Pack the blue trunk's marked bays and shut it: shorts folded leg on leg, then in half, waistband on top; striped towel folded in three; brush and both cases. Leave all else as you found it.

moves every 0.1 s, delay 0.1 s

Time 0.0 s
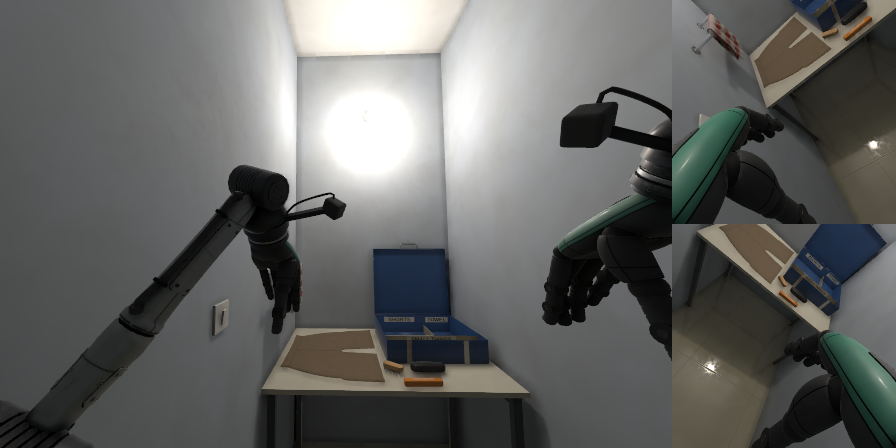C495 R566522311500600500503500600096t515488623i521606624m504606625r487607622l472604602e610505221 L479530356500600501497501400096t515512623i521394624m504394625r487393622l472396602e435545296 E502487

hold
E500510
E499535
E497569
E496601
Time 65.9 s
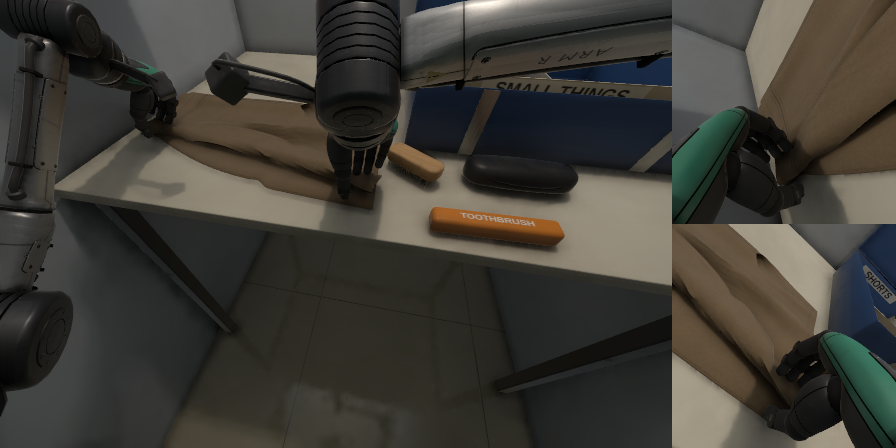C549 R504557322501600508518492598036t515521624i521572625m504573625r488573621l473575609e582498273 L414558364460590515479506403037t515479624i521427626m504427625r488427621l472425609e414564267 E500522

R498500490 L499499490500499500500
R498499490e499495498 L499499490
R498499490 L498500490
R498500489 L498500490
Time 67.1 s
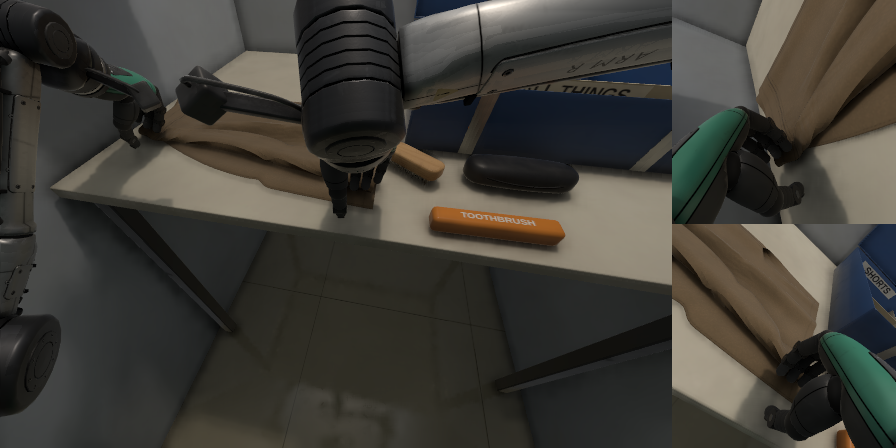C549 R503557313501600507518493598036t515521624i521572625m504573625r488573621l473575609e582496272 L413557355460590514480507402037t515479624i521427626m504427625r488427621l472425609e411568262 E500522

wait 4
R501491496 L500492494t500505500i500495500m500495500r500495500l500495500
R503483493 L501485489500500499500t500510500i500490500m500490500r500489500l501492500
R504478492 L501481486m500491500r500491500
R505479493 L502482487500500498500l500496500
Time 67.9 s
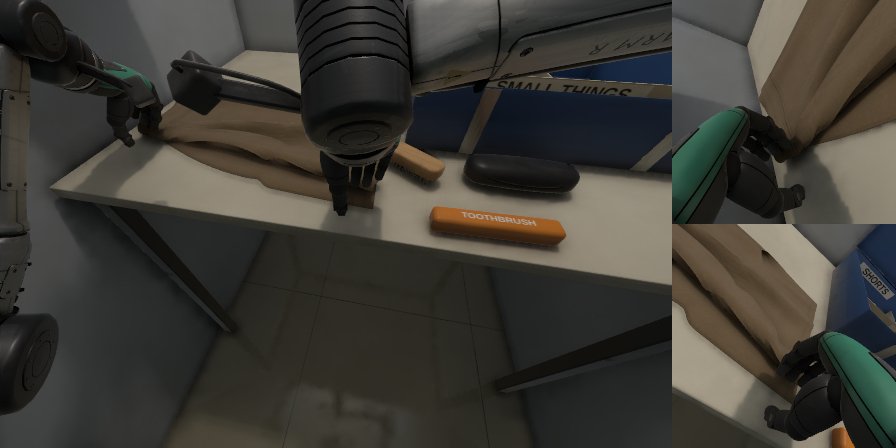C549 R503554311501600507517493598036t515521624i521572625m504573625r488573621l473575609e582495270 L413555353460591514480507402047t515484624i521422626m504422626r488422621l473420609e411567262 E500522

R515481498500498500500 L510485492499500496500l499497500
R527483503499497500500 L521488497497500494500
R534484505498496500500 L527489500497500493500
R534484506498496500500 L527489501497500493500
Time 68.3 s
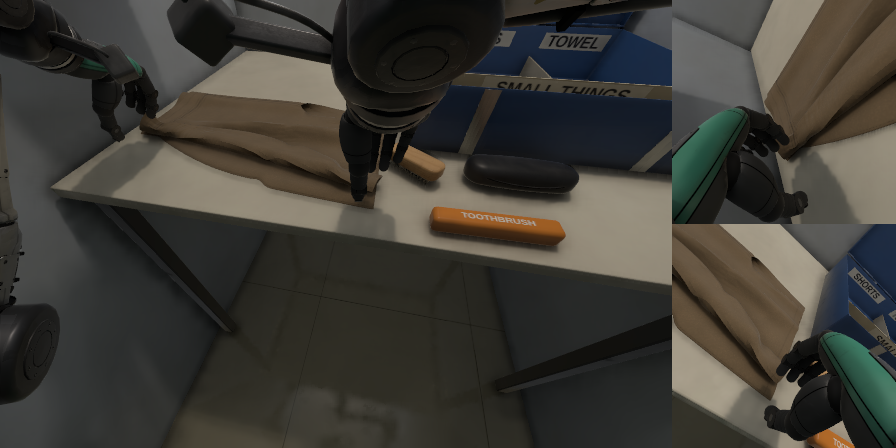C549 R509546310501600506515493599036t515521624i521572625m504573625r488573621l473575609e590494266 L417549349465593513481506402057t515489624i521418626m504417625r488417621l472415609e412565265 E500522

R533484505498496500500e529505479 L526489501497499493500
R533483505499496500500e527505478 L526490501497499493500
R533483505499496500500e526510480 L527489501497500493500
R533483505499496500500e523517485 L526489500497500493500
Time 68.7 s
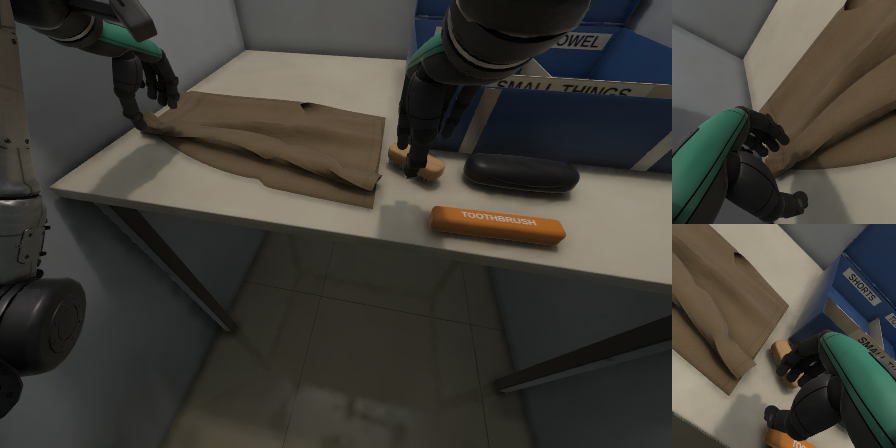C549 R523539312500600504509496599036t515521624i521572625m504573625r488573621l473575609e602496258 L429544349474596508482504402057t515489624i521418626m504417625r488417621l472415609e419561270 E500522

R534484506498496500500 L526490500497499492500
R534484506498496500500 L526489501497499492500
R533484505499496500500 L526489501498500493500
R531485504499496500500 L524490500498500493500
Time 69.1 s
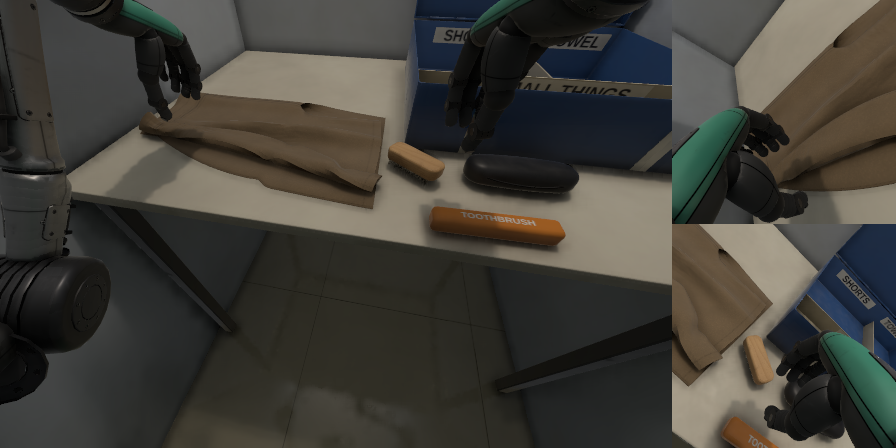C549 R537533315500600501503499600036t515521624i521572625m504573625r488573621l473575609e611503251 L440540350485599504483501402057t515489624i521418626m504417625r488417621l472415609e425558275 E500522

R520490503 L515494500
hold
hold
hold
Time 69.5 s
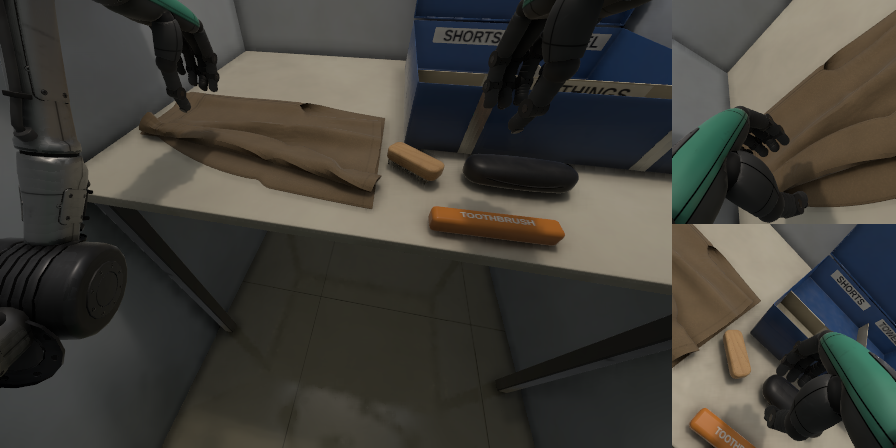C549 R546529316499600500500500600036t515521624i521572625m504573625r488573621l473575609e615505246 L447537350491600502483501401057t515489624i521418626m504417625r488417621l472415609e429555277 E500522

hold
hold
R487504504500501500500t500494500i500506500m500506500r500507500l500506500 L499503500500499499500t500505500i500495500m500495500r500495500l500495500
R474509509500502500500t500488500i500512500m500511500r500512500l500511500 L498506501t500511500i500489500m500489500r500489500l500491498
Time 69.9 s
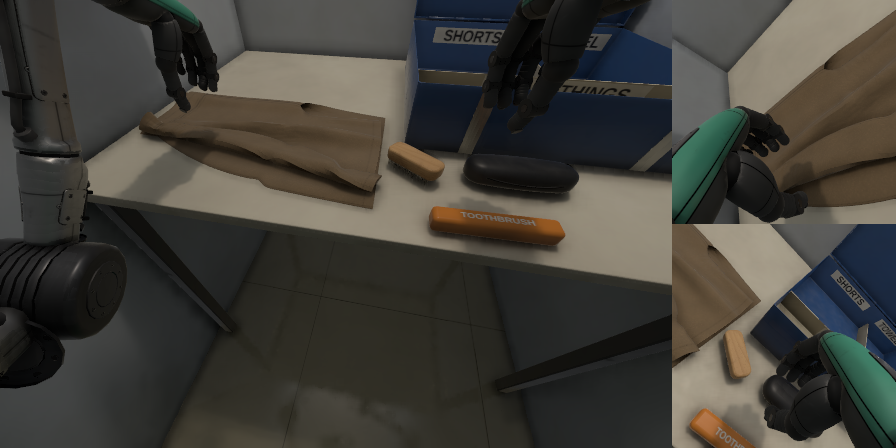C549 R545529316500600500500500600037t515521624i521572625m504573625r488573621l473575609e615505246 L447538350491600502483501401057t515490624i521417626m504417625r488417621l472414609e429555277 E500522

R467512511500503499500t500484500i500516500m500515500r500515500l501512500 L497508503499499498500t500514500i500486500m500485500r500485500l500489496
R467511511500503500500t500483500i500517500m500517500r500516500l500512498e478489522 L497507503i500490500l500492497
R468511510500503500500t500485500i500515500m500515500r500513500l500510497 L498506502500499499500
R468511511500503500500i500509500r500509500l500508497 L497506501500499499500r500499500l500496498
